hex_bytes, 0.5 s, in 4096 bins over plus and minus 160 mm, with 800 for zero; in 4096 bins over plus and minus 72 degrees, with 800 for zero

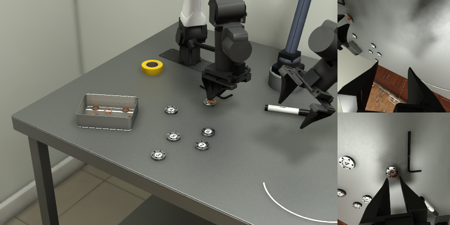R 114 738 1279, 4 100 -4, 70 0 71, 28. L 279 674 1083, -64 77 -4, 54 40 -74, 75. Camera 771, 0 53 85, 100 0 0

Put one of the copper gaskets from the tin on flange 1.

8238228837E57FC69AA03800800800800800800000
